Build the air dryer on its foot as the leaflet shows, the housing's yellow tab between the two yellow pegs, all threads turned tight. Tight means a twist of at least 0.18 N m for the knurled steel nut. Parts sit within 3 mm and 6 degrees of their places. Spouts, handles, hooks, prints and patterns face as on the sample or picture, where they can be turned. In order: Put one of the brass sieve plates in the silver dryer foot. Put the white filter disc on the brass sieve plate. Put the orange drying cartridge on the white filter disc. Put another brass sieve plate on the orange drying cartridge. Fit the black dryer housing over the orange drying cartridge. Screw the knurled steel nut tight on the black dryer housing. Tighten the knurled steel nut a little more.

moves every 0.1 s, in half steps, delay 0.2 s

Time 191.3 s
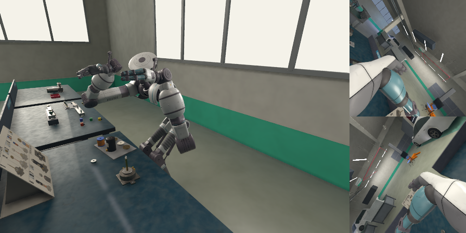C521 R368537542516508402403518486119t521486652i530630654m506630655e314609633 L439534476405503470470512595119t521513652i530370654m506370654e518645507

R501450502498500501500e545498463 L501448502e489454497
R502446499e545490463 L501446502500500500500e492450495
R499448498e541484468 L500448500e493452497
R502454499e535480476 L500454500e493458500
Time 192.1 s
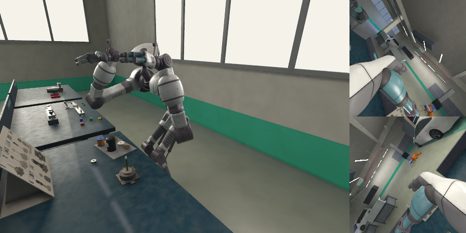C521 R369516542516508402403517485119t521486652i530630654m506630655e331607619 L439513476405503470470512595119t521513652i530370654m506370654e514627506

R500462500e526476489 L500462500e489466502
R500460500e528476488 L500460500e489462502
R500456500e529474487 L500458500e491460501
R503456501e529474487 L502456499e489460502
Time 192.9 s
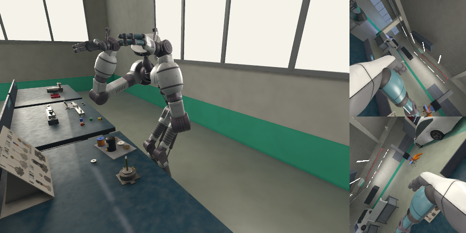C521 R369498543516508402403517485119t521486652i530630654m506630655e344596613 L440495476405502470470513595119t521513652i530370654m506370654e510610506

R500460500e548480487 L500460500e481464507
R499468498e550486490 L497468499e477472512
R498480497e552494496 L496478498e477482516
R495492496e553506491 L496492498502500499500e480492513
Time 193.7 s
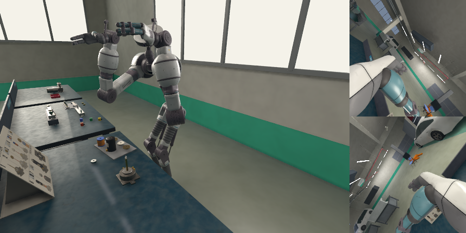C521 R368488542516508402403518485119t521486652i530630654m506630655e363591609 L438485475405503470471512595119t521513652i530370654m506370654e502600510

L501498502
hold
B499502500
B499504501
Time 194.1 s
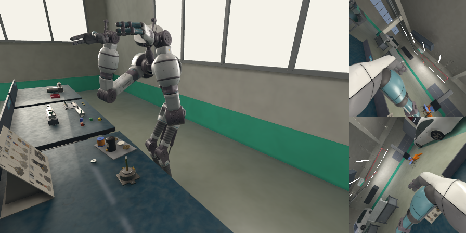C521 R368488542516508402403518485119t521486652i530630654m506630655e364591608 L439484475405503470471512595119t521513652i530370654m506370654e502600510

B498507501
B497509502
B496512502
B495514503
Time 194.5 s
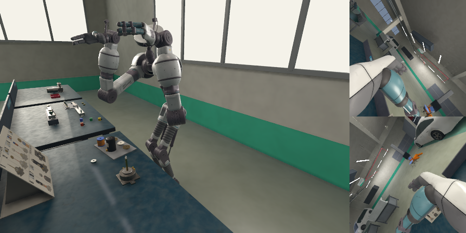C521 R370488541517508402403518485119t521486652i530630654m506630655e365591607 L440484474405503470470512595119t521513652i530370654m506370654e503600509

R502498499 B495517503
B494519503
B493521504
B493522504
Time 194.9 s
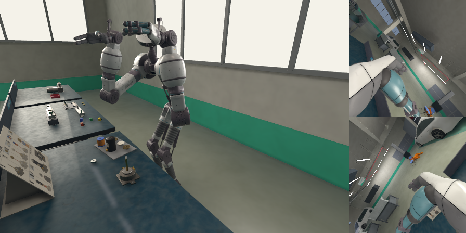C521 R377488536518508402403518484119t521486652i530630654m506630655e371591602 L448484470405503469469512594119t521513652i530370654m506370654e510600506

B492525504
B491527505
B491529505
B491530506
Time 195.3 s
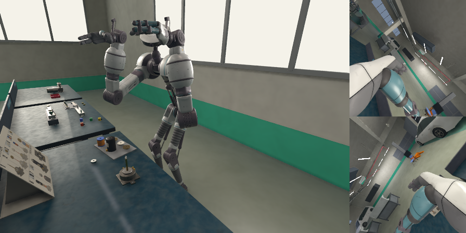C521 R387488529519508402403518483119t521486652i530630654m506630655e380591596 L459484464405503468468512594119t521513652i530370654m506370654e520600501

B490532506
B489533506
B488535506
B488536507
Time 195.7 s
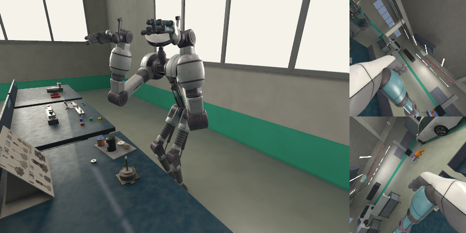C521 R401488519520508402403518481119t521486652i530630654m506630655e392591586 L474484456406503466467512594119t521513652i530370654m506370654e534600494

B488537507
B488538507
B487539507
B487540507
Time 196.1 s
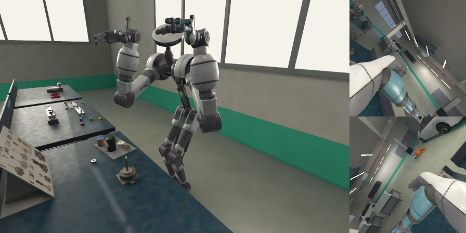C521 R418488509522508403404518479119t521486652i530630654m506630655e407591576 L492484447407503464465512593119t521513652i530370654m506370654e551600486

B487540507
B487540507
B487540507
B487541507
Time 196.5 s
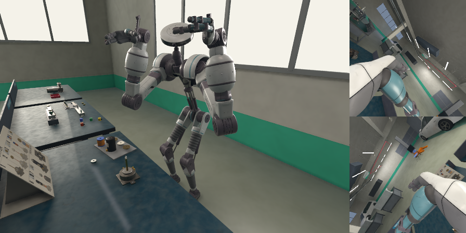C521 R436488498524508403404518477119t521486652i530630654m506630655e424591564 L512484437407503462463512592119t521513652i530370654m506370654e570600478

B487541508
B487540508
B487539507
B487539507
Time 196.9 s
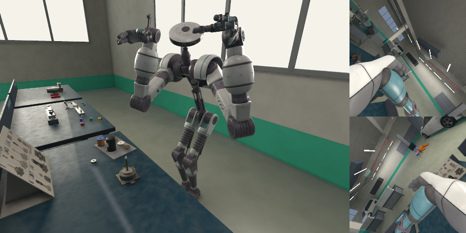C521 R455488486527508404405518475119t521486652i530630654m506630655e441591553 L532484428408503460461512591119t521513652i530370654m506370654e589600470

B487538507
B488538507
B489537506
B489535506
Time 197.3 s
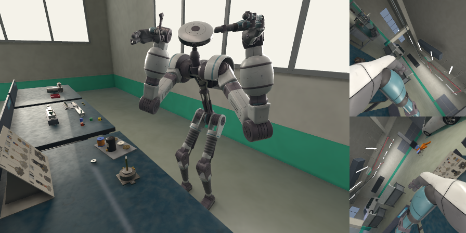C521 R473488477529508405405518473119t521486652i530630654m506630655e459591543 L552484419409503458459512590119t521513652i530370654m506370654e608600463

B489534506
B489533506
B490531506
B490529506
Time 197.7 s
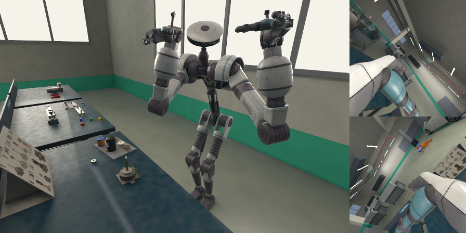C521 R490488467530508405406518471119t521486652i530630654m506630655e474591533 L569484412410503457457512590119t521513652i530370654m506370654e625600456

B491527505
B492526504
B493524504
B493522504
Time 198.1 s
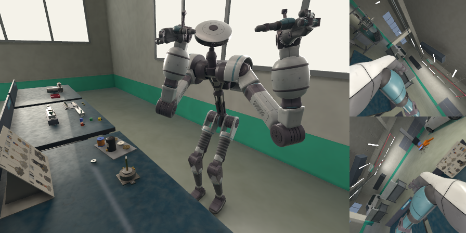C521 R504488461532508406406518470119t521486652i530630654m506630655e488591526 L585484406411503455456512589119t521513652i530370654m506370654e640600451

B493519504
B494517503
B495515503
B496513502
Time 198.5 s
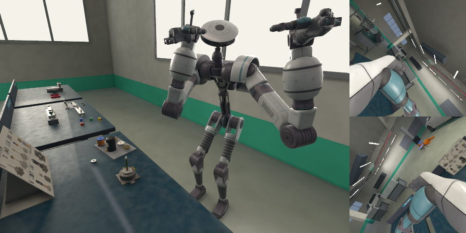C521 R515488455533508406407518469119t521486652i530630654m506630655e498591520 L595484402411503454455512588119t521513652i530370654m506370654e650600448

B497510502
B498508501
B498505501
B499503501
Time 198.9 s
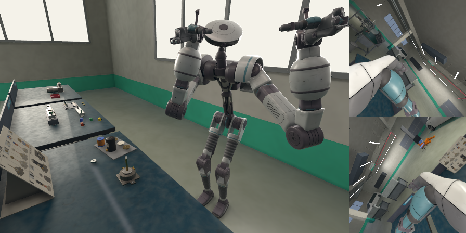C521 R520488453534508406407518468119t521486652i530630654m506630655e503591517 L602484400411503454454512588119t521513652i530370654m506370654e657600446

hold
hold
hold
Rm500499500
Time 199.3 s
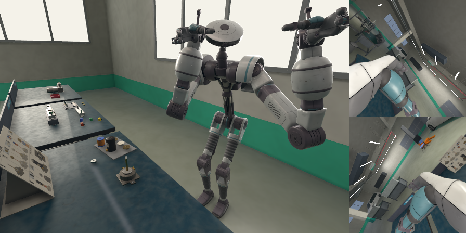C521 R522488452534508406407518468119t521486652i530630654m506630655e505591516 L603484400412503453454512588119t521513652i530370654m506370654e659600445

Ri497500500m500482500
Ri494500500m500450485
Ri493500499m502433457
Ri494500499m503445442
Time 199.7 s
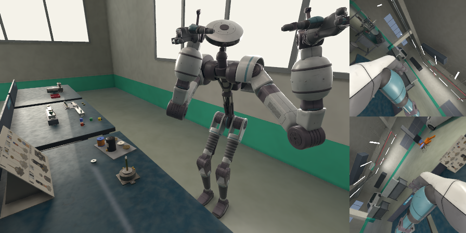C521 R521488452534508406407518468118t521486652i528629654m506620655e505591516 L603484399412503453454512588119t521513652i530370654m506370654e659600445

Rm503473454
Ri499500500m501493478
Rm500499493
hold
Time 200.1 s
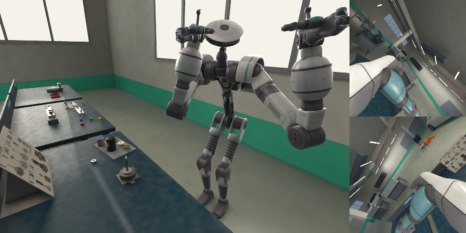C521 R521488452534508406407518468086t521486652i521629653m509555596e505591516 L603484399412503453454512588119t521513652i530370654m506370654e659600445

hold
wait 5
R490510506503502501500t500503501i500493502e471502513
R477522516504504500500t500505501e437502531
R457538529505506501500t500504501e401504556
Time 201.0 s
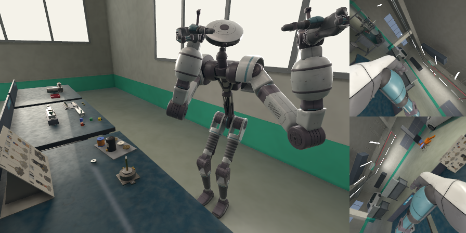C521 R521488452534509406407518468086t521486652i522629653m508555593e505591516 L603484399412503453454512588119t521513652i530370654m506370654e659600445

R441552538507508500500t500504501e376504581
R434562545510508501500t500503501i500497501e365500601
R431566549513508502500t500507501i500493501m500500498e367494616
R429568548514510501500t500501500i499500500m500499500e379494623
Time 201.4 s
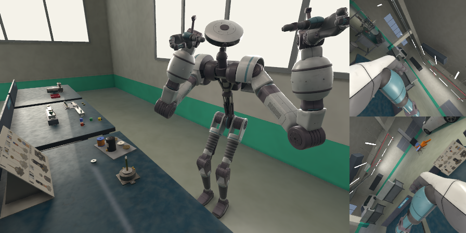C521 R512497459528513405405519474077t522491653i522622655m508555593e486592528 L603484399411503454454512588119t521513652i530370654m506370654e659600445

R429568548513510502500t500505501i500496501m500500499e414510609
R430568547513510502500t500498499i500504499m500500501e450532591
R432570546513510499500i500502499e470542582
R432566546513510502500e476540583
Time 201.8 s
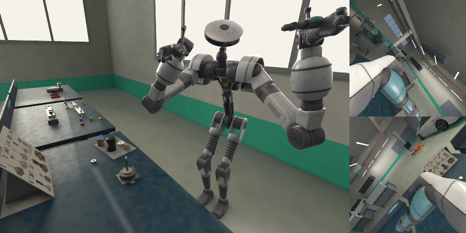C521 R496512469521521404403520483071t522496654i521619656m508554592e462592552 L603484400411503454454512588119t521513652i530370654m506370654e659600445

R430568547513510502500e480542587
R430566547513510502500e483538590
R431566549513512502500e486534593
R433570548513512502500e490534595
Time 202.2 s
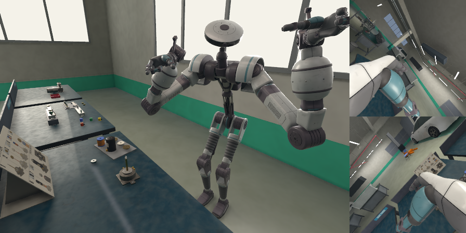C521 R481527479514530405402520492074t522494653i521622654m508555593e456602571 L603484399411503454454512588119t521513652i530370654m506370654e659600445

R434568550512512500500e493532596
R435570551512512500500e497530598
R436570553513512502500e499526599
R436568553513512502500e503520601
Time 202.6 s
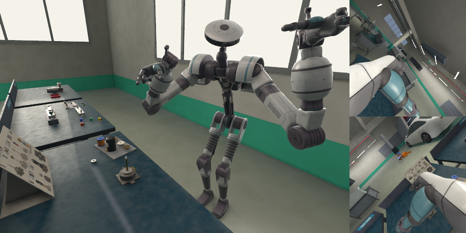C521 R466542490505538408402520502074t522494653i521622654m508555593e454610592 L603484399411503454454512588119t521513652i530370654m506370654e659600445

R439568554513512502500e508518601
R440570555513512502500e512516603
R441572557512512500500e514514604
R441568557510512501500e518510602
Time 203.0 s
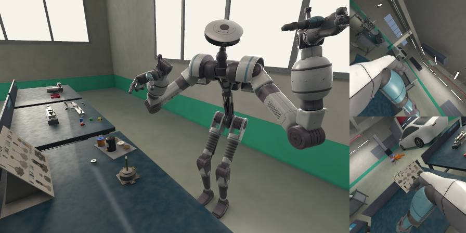C521 R452558502497546411402518512074t522494653i521622654m508555593e455614614 L603484399411503454454512588119t521513652i530370654m506370654e659600445

R444570558510510501500e521506600
R445570559513510502500e524502598
R446570561513512502500e527498594
R447568563510512501500e529494593
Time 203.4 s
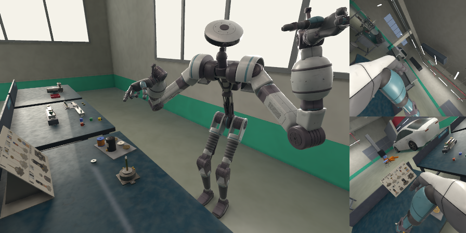C521 R440573514491553416404517521074t522494653i521622654m508555593e459617637 L603484399411503454454512588119t521513652i530370654m506370654e659600445

R450572564512512500500e534502582
R450570564513512502500e543512567
R450570564513512502500e544508564
R450572564511512503500e538500566
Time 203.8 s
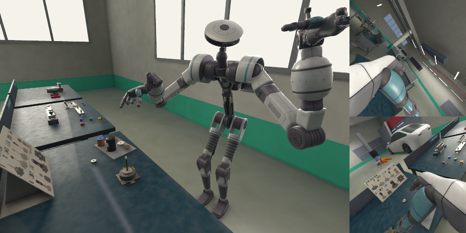C521 R428589528484560422406514530074t522494653i521622654m508555593e466617656 L603484400411503454454512588119t521513652i530370654m506370654e659600445

R450570564511512503500e534494564
R450572564513512502500e533492557
R450570564513512502500e532492548
R453574561513512502500e529496541
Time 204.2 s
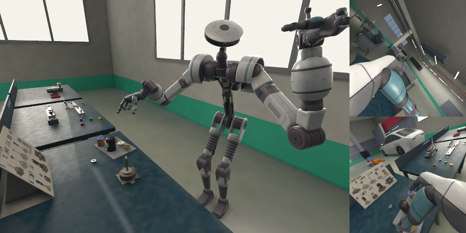C521 R417604542477566428408510539074t522494653i521622654m508555593e474617671 L603484399411503454454512588119t521513652i530370654m506370654e659600445

R453576557513514502500e526498531
R454582551513512502500e525502525
R455584546510510501500e526506519
R460586541510510501500e522510510
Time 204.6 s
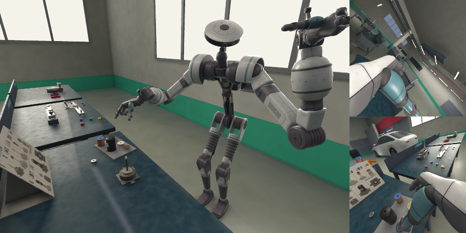C521 R406621555470572437412505547074t522494653i521622654m508555593e481616680 L603484399412503453454512588119t521513652i530370654m506370654e659600445

R464576534510510501500e517512501
R474562523507508500500e512512497
R483542515505506501500e507510496
R493518507e503504498
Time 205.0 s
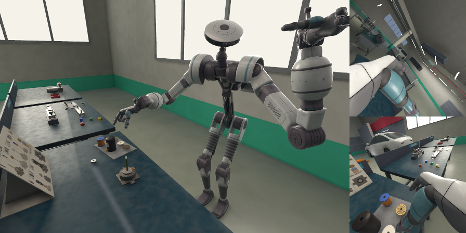C521 R397638564467576444415502553074t522494653i521622654m508555593e486617683 L603484400412503453454512588119t521513652i530370654m506370654e659600445

R498506501
R500498500
hold
R498502497t500503500i500498500
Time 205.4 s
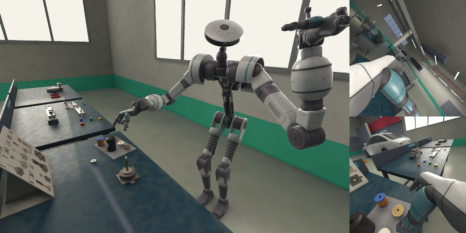C521 R396642565465577446416500555074t522494653i521622654m508555593e487618683 L603484399412503453454512588119t521513652i530370654m506370654e659600445

R492522486t500506500i500494500
R482542474t500509500i500491500
R475560466t499510500i500490500e498530462
R473562463497500499500t499511500i500490500e497530457
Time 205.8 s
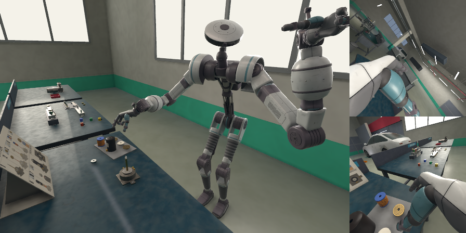C521 R395645563465577446416500555068t522498653i521618655m508555593e487619681 L603484400412503453454512588119t521513652i530370654m506370654e659600445

R476556465t500511500i500489500e500528458
R482544471498502501500t500512500i500489500e501524464
R490530483t500510500i500489500
R495518491t500510500i500489500
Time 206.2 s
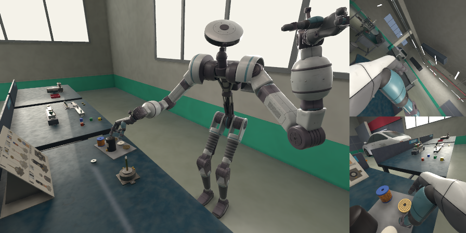C521 R389657556465576446416501555048t521511653i521604655m508555593e486626672 L603484399412503453454512588119t521513652i530370654m506370654e659600445

Rt500509500i501489500
R500502500t500509500i501489500
Rt500509500i500495500
Rt500498500i500499500
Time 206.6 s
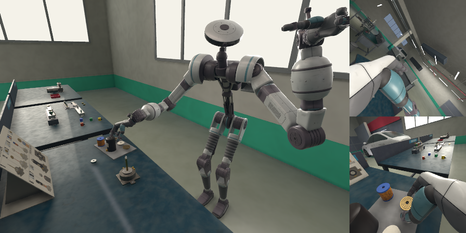C521 R388660554465576446417501555030t521523653i522591655m508555593e486628669 L603484399412503453454512588119t521513652i530370654m506370654e659600445

Rt500501499i500496499m500500499
Rt501504499i501492499m500499496
R500498500t501507499i501492499
R500480500500498500500t500509499i501492499m500500496
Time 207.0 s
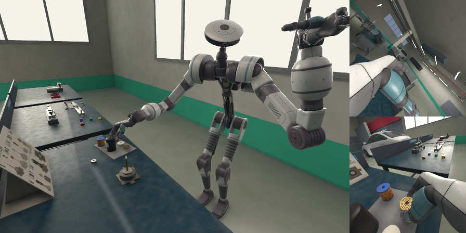C521 R388661554465576446417501555029t521523653i522589655m508555592e486628669 L603484399412503453454512588119t521513652i530370654m506370654e659600445

R500456500t500510499i501492499m500500496
R498426501500496500500m500500496e473470514
R501406497500494500500t501509499m500500496e464462515
R506398487500494500500i501491498m500500496e463466504
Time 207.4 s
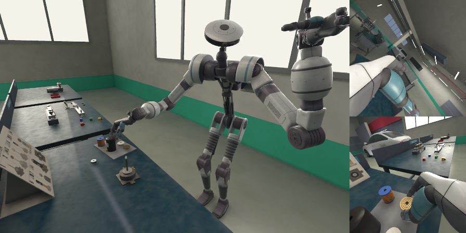C521 R388654554465576445416501555027t521524653i522588655m509554587e485627669 L603484399412503453454512588119t521513652i530370654m506370654e659600445

R514406470500494500500e461478486
R527432441500492500500m500500496e465494463
R540464417502490499500e475514440
R545482405500490500500e483526426
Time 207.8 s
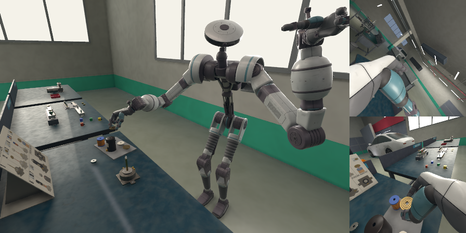C521 R390634550467576444414500551027t521524653i522588655m509554582e478620670 L603484400412503453454512588119t521513652i530370654m506370654e659600445

R548492403500490500500t501508499m500502498e488530423
R550496401500490500500e490530419
R548494403500492500500e493526415
R548496403500492500500e497524415
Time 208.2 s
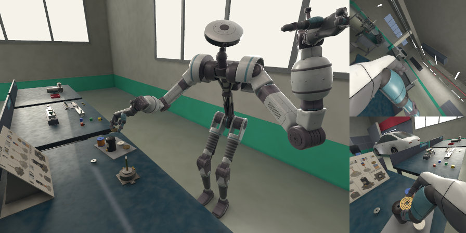C521 R400630529471576442410500544027t521524653i522588655m509555579e474625655 L603484399412503453454512588119t521513652i530370654m506370654e659600445

R548494403500490500500e499522414
R548496403499490498500e502520415
R548494403499492498500e501516413
R548492403498492501500e502512412
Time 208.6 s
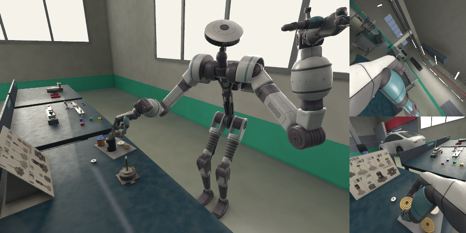C521 R411630508475577441408500539028t521524653i522588655m509556578e473630637 L603484399412503453454512588119t521513652i530370654m506370654e659600445

R548496403498490501500e506512414
R548496403500490500500e509508415
R549494404500490500500e509502415
R545494409500492500500e511500418
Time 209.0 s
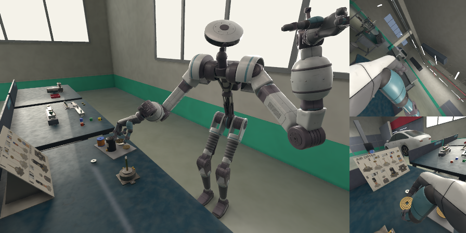C521 R421629487479576439406500533028t521524653i522588655m509556578e473634618 L603484399412503453454512588119t521513652i530370654m506370654e659600445

R540496417500494500500e511500423
R532494434e510498440
R521496454498496501500
R511498477
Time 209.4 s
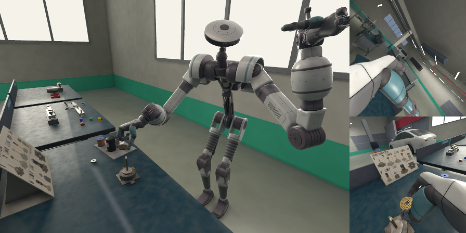C521 R431627467482577439404500528028t521524653i522588655m509556578e475634600 L603484399412503453454512588119t521513652i530370654m506370654e659600445

hold
hold
hold
R506502487499500498500
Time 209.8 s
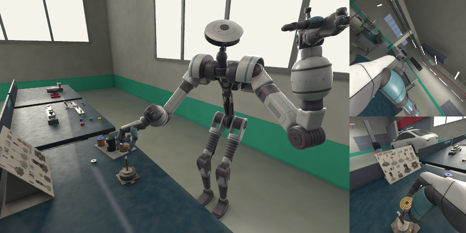C521 R433627463483576438404500527028t521524653i522588655m509556578e477634594 L603484399412503453454512588119t521513652i530370654m506370654e659600445

R512504474496500498500
R516506465
R517506466
R512508474
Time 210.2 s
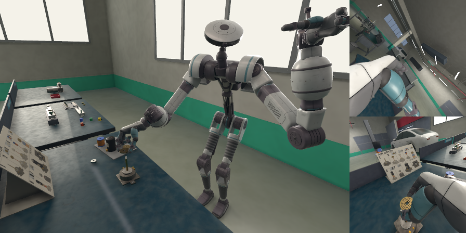C521 R435628459484576437404502526028t521524653i522588655m509556578e478634592 L603484399412503453454512588119t521513652i530370654m506370654e659600445

R506514487
R502518496e501502502
R502522499e500502507
R500526500
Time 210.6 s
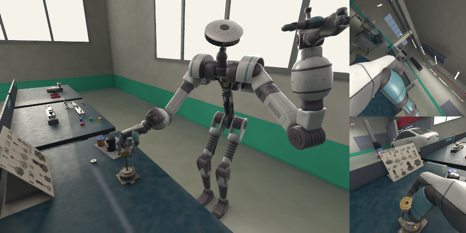C521 R437630454484576437404501527028t521524653i522588655m509556578e480635588 L603484399412503453454512588119t521513652i530370654m506370654e659600445

R501528502
R501542502
R500556500
R498566501e512512516
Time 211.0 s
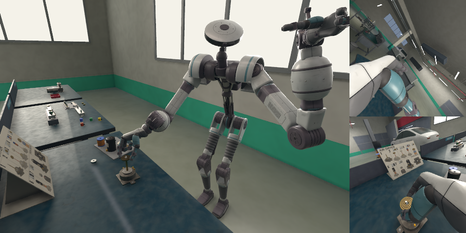C521 R437636454484576437404501526028t521524653i522588655m509556578e481636589 L603484399412503453454512588119t521513652i530370654m506370654e659600445

R498562501e509510515
R498548501e509510511
R501536502e509508506
R501524502e505504504
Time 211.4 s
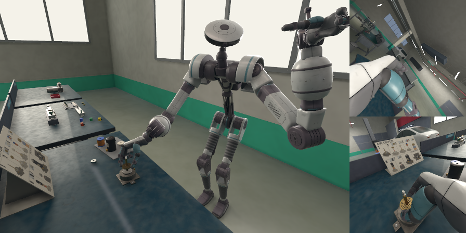C521 R437649454484576437404501526028t521524653i522587654m509556578e484638592 L603484399412503453454512588119t521513652i530370654m506370654e659600445

R500516500
hold
R500502500
hold
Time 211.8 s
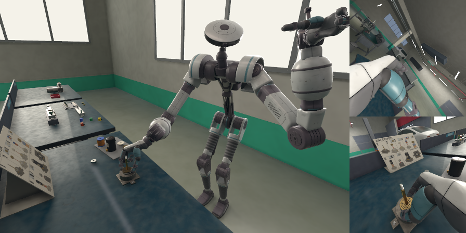C521 R437654454484575436404501526028t522524653i522588654m509556578e485640593 L603484399412503453454512588119t521513652i530370654m506370654e659600445

hold
Rt500505500i500496500
Rt499500500i500499500
Rt500499500i500501500
hold
Rt500499500i500501500
Rt500499500i500502500
Rt500495500i499506500m500500501
